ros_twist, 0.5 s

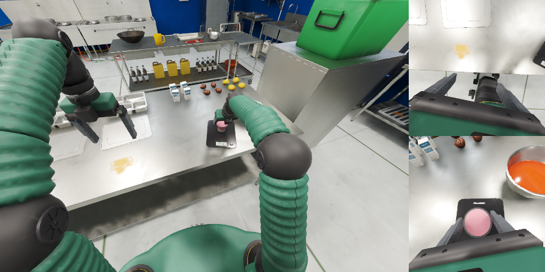R 667 -203 83, 50 0 -86, 0 -100 0, 74. L 451 232 277, 0 0 -100, 0 -100 0, 110. Base. Head -9 48. Camera 112 -12 610, 66 -10 -75, -16 -99 0

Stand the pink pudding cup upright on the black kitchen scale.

right_twist: {linear: {x: 0.000, y: -0.001, z: -0.017}, angular: {x: 0.00, y: 0.00, z: 0.00}}
right_gripper: {position: 0.072}
left_twist: {linear: {x: 0.000, y: 0.000, z: 0.000}, angular: {x: 0.00, y: 0.00, z: 0.00}}
left_gripper: {position: 0.110}
cmd_vel: {linear: {x: 0.000, y: 0.000}, angular: {z: 0.000}}
head: {pan: 0.00, tilt: 0.00}
